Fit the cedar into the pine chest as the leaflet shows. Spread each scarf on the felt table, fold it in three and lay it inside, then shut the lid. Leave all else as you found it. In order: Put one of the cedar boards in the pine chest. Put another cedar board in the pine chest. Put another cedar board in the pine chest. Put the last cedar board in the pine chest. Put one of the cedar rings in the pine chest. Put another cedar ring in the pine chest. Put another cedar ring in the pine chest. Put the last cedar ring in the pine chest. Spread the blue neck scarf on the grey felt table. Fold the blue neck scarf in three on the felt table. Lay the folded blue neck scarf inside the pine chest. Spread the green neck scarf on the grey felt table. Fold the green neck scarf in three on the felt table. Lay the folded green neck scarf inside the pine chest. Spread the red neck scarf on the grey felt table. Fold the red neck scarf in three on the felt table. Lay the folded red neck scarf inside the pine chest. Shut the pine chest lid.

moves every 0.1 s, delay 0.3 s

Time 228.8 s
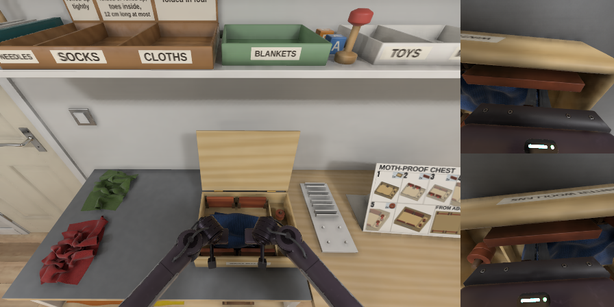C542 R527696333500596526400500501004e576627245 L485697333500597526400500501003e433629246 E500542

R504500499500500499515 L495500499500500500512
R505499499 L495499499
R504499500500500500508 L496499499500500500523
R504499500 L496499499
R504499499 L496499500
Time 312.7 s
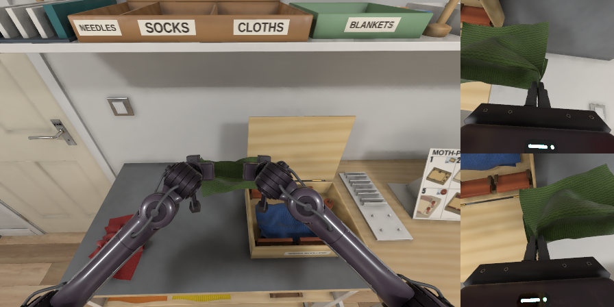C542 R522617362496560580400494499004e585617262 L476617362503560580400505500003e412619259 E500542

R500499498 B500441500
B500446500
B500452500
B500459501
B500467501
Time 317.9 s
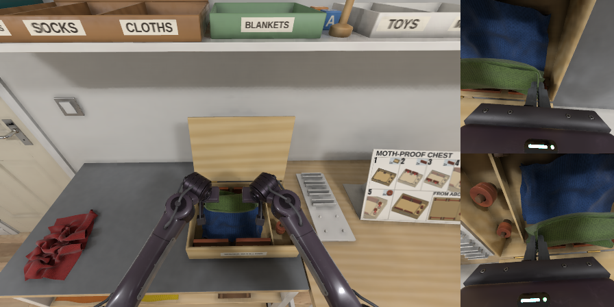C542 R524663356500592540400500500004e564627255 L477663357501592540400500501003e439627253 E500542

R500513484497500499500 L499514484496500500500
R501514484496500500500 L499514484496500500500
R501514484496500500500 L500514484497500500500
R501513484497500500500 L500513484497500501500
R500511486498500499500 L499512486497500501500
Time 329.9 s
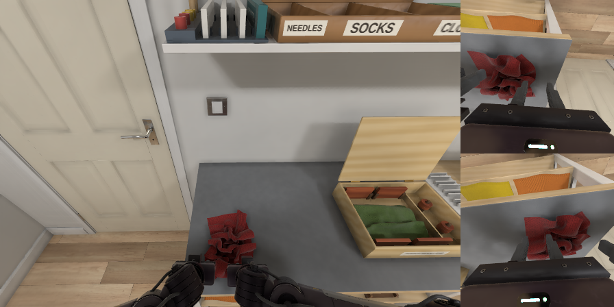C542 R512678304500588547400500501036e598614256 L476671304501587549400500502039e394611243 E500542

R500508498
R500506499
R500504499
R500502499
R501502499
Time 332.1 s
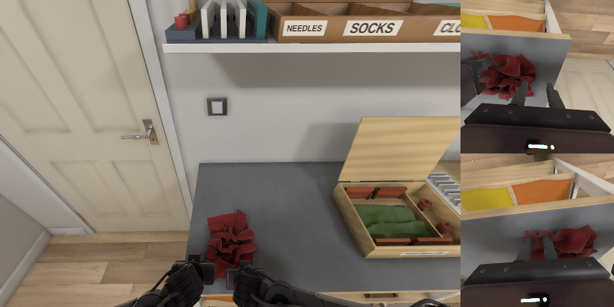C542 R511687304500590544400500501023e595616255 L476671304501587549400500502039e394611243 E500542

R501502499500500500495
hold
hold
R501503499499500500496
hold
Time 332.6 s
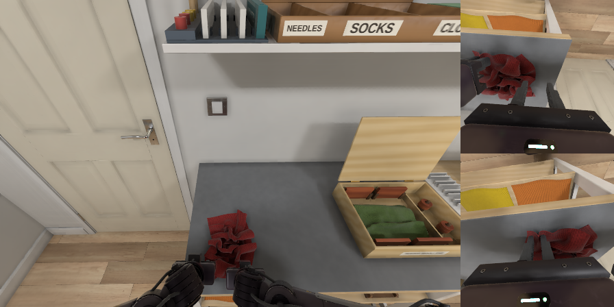C542 R511687304500590544400500501014e596616255 L476671304501587549400500502039e394611243 E500542

R501502499500500499497
hold
R501502499500500500500
hold
R501502499500500500495
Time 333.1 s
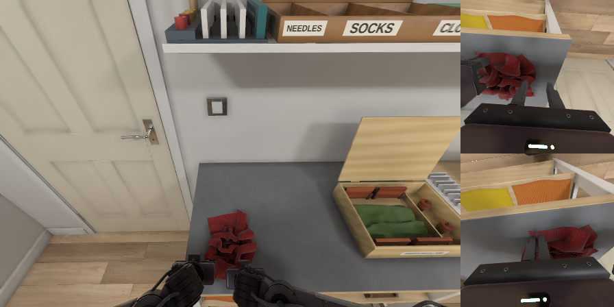C542 R511687304501590544400500501005e595616255 L476671304501587549400500502039e394611243 E500542

hold
hold
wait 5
R502500499 L503500499
R503498498 L505501499
R506496498 L507502498
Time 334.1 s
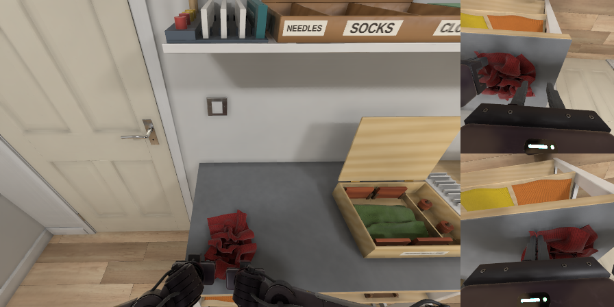C542 R512687304501590544400500501003e595616255 L476671304501587549400500502039e394611243 E500542

R509494498 L509503497
R513496497 L510502498
R516498496 L510502498499500500500
R517499497 L510503498
R518500498 L510504497
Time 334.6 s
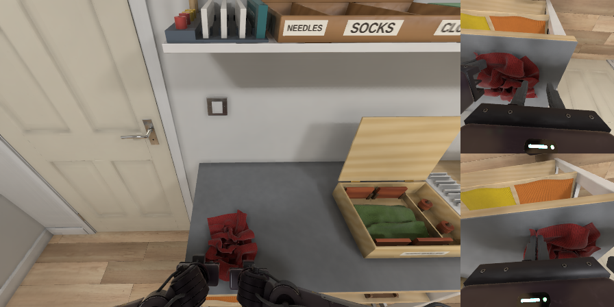C542 R515685303501590544400500501003e598615253 L479672304500587549400500501039e396611247 E500542

R517500497 L510502498
R517499497e512491494 L510502498
R517499498e512490494 L510503498
R517499498e511491493 L509503498
R514500497 L507502498499500500500
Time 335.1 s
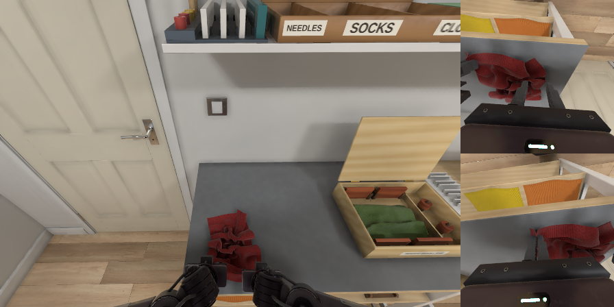C542 R524685302501590544400500501003e605611249 L484674303500588548400500501039e400613251 E500542

R509500498 L505501498
R504500498
L500500499
R500499499
hold
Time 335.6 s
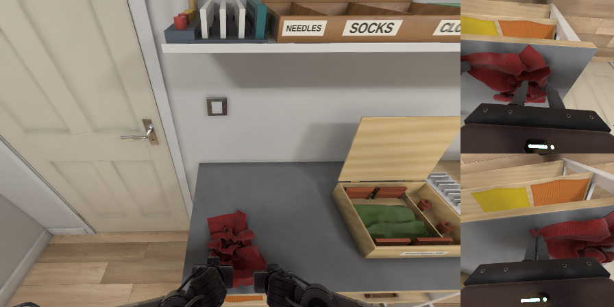C542 R531685301500590544400500501003e610606246 L488675303500588547400500501039e403615253 E500542

hold
hold
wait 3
L505502492500500500496
L510505486500500500492
L510509484
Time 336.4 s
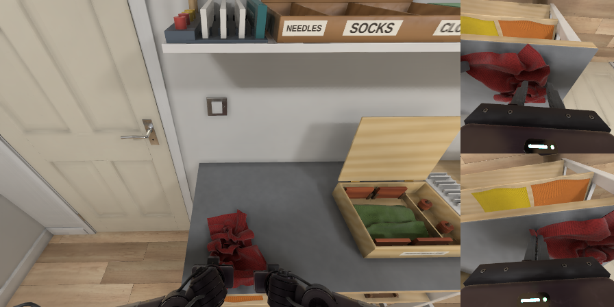C542 R531685301501590544400500501003e611606246 L488675303500588547400500501039e403615253 E500542

L508512483499500500500
L506512487
L503511493499500499500
L501510497
L500509498
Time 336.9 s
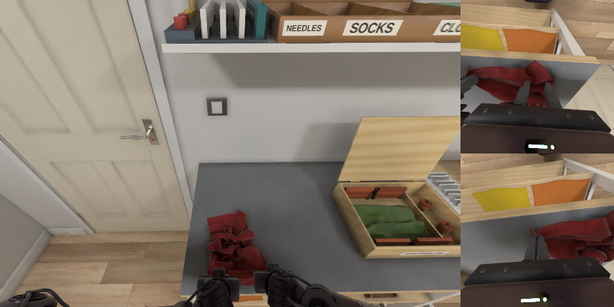C542 R531685301501590544400500501003e610606246 L493680296500589546400500501031e406615259 E500542

L500508500
L500507500
L499505499
L500504499
L500503499
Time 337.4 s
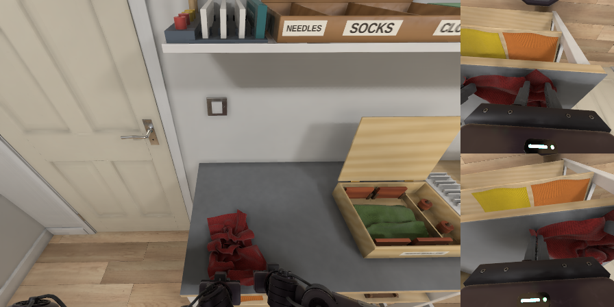C542 R531685301501590544400500501003e610606246 L493686295501589545400500501031e408617256 E500542

L500502499
hold
hold
L499502499500500501494
hold
hold
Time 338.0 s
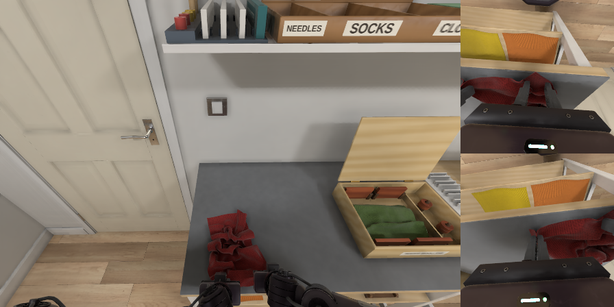C542 R531685301501590544400500501003e611606246 L494687296501589546400501501030e408617256 E500542

hold
hold
hold
L499502498500500500496
hold
hold
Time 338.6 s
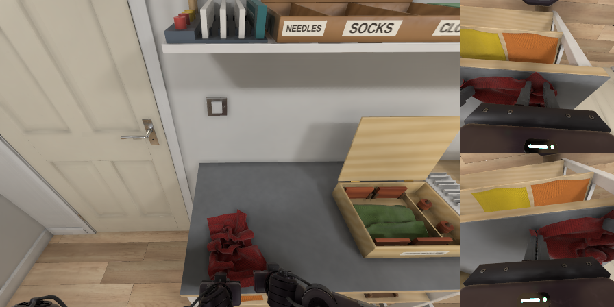C542 R531685301501590544400500501003e610606246 L494687296501589546400501501025e408617257 E500542

hold
L498502499499500501496
hold
L498502499500500501500
hold
L498502499500500501495
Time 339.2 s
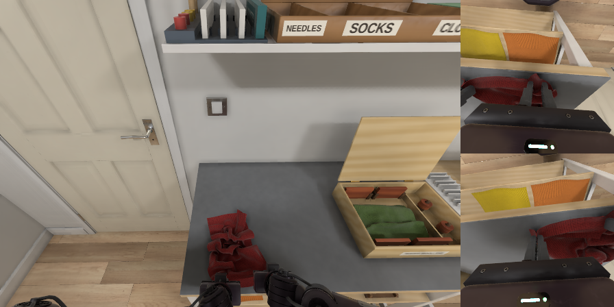C542 R531685301501590544400500501003e610606246 L494687296501589546400501501017e408617256 E500542

hold
hold
hold
L497502499500500501497
L497502499500500501505
L497502499500500501490
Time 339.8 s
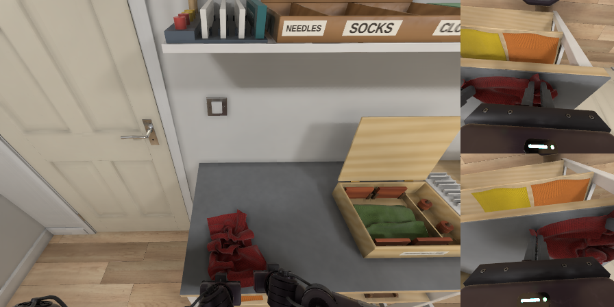C542 R531685301501590544400500501003e610606246 L494687296501589546400501501012e408617257 E500542

hold
L498502498500500500506
hold
L498502499499500501500
L498502499499500501495
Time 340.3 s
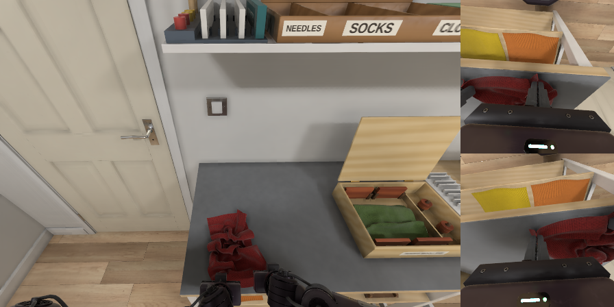C542 R531685301501590544400500501003e610606246 L494687296501589546400501501002e408617257 E500542

hold
hold
hold
hold
hold
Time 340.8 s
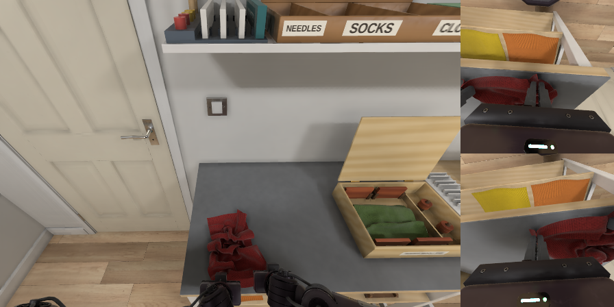C542 R531685301501590544400500501003e610606246 L494687296501589545400501501002e408617256 E500542

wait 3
R499499499 L498500499
R499497500 L498498499
R499495500501500500500 L498495500501500500500
R499494500502500500500 L499492500502500500500
R499493501502500500500 L499491501
R498491502502500500500 L498491503501500500500
R497490503503500500500 L496489505502500500500
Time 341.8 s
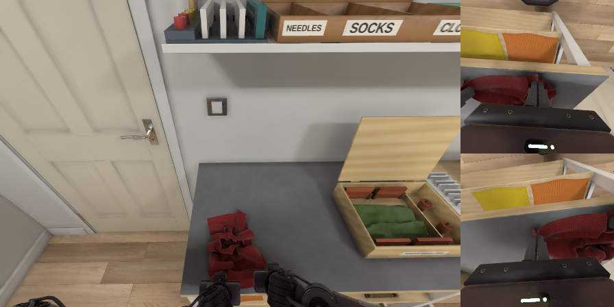C542 R531684301500590544400500501003e611606246 L493686296501589546400500502002e408617257 E500542

R497489503503500500500 L495488507503500500500
R497489504503500500500 L494488508503500500500
R497489504503500500500 L495487508502499500500
R498489503503500499500 L495487508502499500500
R498489503503500499500 L494488508503500500500
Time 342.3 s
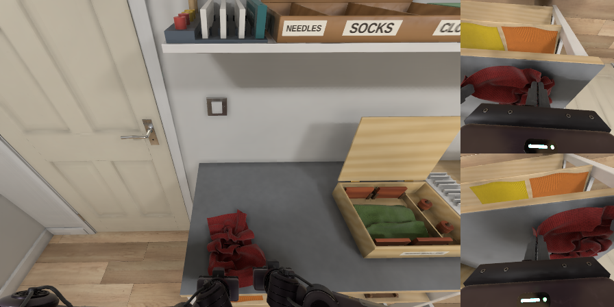C542 R530679303500588548400500501003e612604249 L492681298501587549400500502002e406614260 E500542

R497489503 L494488509503500500500
R497490503502500500500 L495488509502500500500
R498492502502500500500 L496490506502500500500
R499494502502500500500 L497493503
R499497500 L498496502501500500500
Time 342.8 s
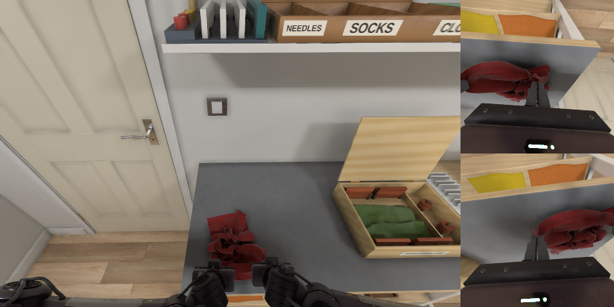C542 R529673306501585552400500501003e612602253 L489674303501585553400500501002e403611263 E500542

hold
hold
hold
hold
L500499498
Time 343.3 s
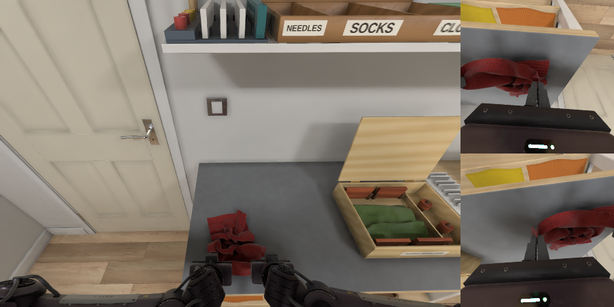C542 R528671307501584554400500501003e612601255 L488671306501584554400500501002e402609263 E500542

hold
hold
hold
hold
hold
